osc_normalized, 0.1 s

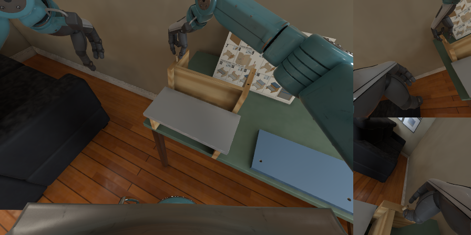R 647 7 1050, -2 5 -100, 75 66 1, 11, tips 16 29 124, 15 65 125, 7 43 73. L 496 240 1122, 1 0 -100, -100 1 -1, 40, tips 14 -19 124, 21 -74 126, 4 -74 125. Base. Camera 132 1 1371, 56 1 -83, 2 -100 0

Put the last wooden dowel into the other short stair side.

[0.000, -0.001, 0.074, 0.000, 0.000, 0.000, 0.78, 0.000, 0.000, 0.000, 0.000, 0.000, 0.000, 0.000, 0.000, 0.000, 0.000, 0.000, 0.000, 0.000, 0.000, 0.000, 0.16, 0.000, 0.000, 0.000, 0.000, 0.000, 0.000, 0.000, 0.000, 0.000, 0.000, 0.000, 0.000]
